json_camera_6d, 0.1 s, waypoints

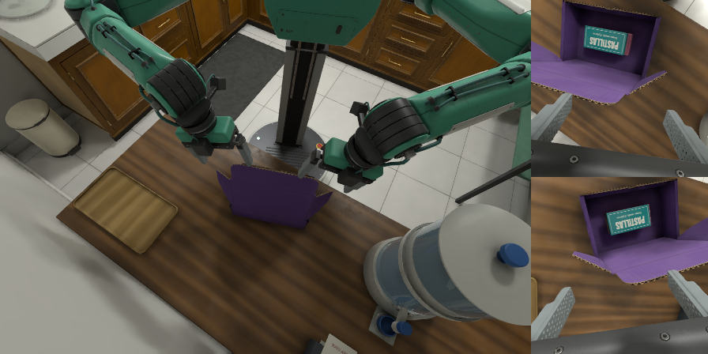R -94 -42 578, 24 49 84, 95 7 -30, 108. L 137 7 560, -29 39 88, 94 30 17, 106. Base. Camera 806, 3 -46 -89
{"right": {"position": [-0.094, -0.042, 0.578], "rotation": [0.204, -0.869, 0.450, 0.950, 0.065, -0.305], "gripper": 0.108}, "left": {"position": [0.137, 0.007, 0.560], "rotation": [0.194, -0.873, 0.447, 0.939, 0.298, 0.175], "gripper": 0.106}, "base": [0.000, 0.000, 0.000]}

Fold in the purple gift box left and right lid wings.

{"right": {"position": [-0.094, -0.038, 0.583], "rotation": [0.204, -0.867, 0.455, 0.951, 0.064, -0.304], "gripper": 0.108}, "left": {"position": [0.136, 0.011, 0.565], "rotation": [0.194, -0.871, 0.452, 0.938, 0.299, 0.174], "gripper": 0.106}, "base": [0.000, 0.000, 0.000]}
